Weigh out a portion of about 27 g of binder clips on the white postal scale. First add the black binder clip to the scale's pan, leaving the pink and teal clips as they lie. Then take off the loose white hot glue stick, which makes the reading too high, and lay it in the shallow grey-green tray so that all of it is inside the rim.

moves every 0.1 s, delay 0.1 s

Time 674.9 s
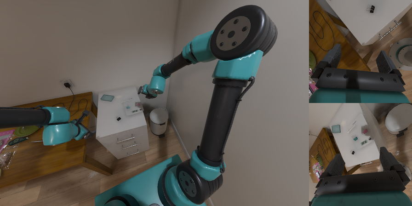C548 R484631387460577549590544503094 L398644325495582557576540449094

hold
L502503504500498500500
L504507510501495499500
L507511517502492497500
L509513522503488496500
L510515526504485496500
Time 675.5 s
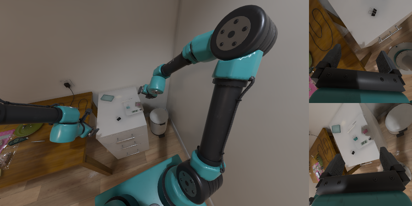C548 R484631387460577549590544503094 L401649332491581558583538460094

L509515526504484495494
L509515524504483495500
L508514523505483496491
L508513522505483495500
L507513521504483495496
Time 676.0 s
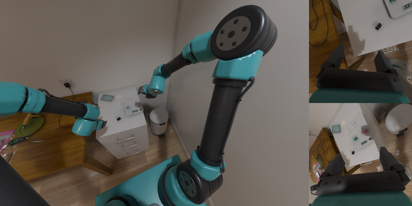C548 R484631387460577549590544503094 L405656344480578560594533488083

L507513520504483495500
L507514520504483495495
L507513519504483495500
L507513519504484495495
L506514519504484495500
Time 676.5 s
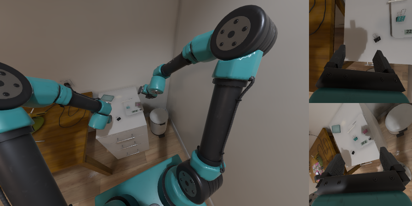C548 R484631387460577549590544503094 L409663355468576557595523521070

L506515519505483495496
L507515519505483495500
L508516519504483495495
L507517519504483495500
L508518520504484495500
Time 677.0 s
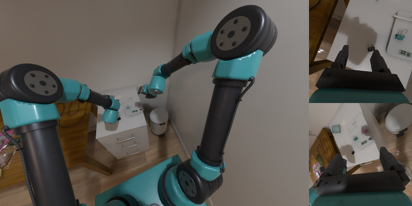C548 R484631387460577549590544503094 L413673366456574551583511555060

L508520521504484495500
L508521520504485496500
L508520518503487496500
L506516514502491497500
L504512510502495498500
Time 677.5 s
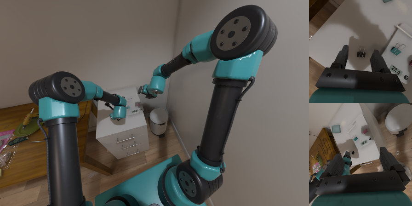C548 R484631387460577549590544503094 L417683376450575543567502574060

L503508506501498499500
L502504503
hold
L500500500
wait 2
L498510501500500500494
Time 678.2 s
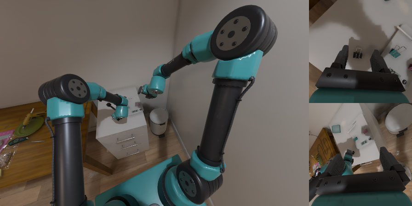C548 R484631387460577549590544503094 L418686378450575543565500576060

L496519502500499500491
L495525502
L496525502500499500500
L498522501500499500500
L499514501
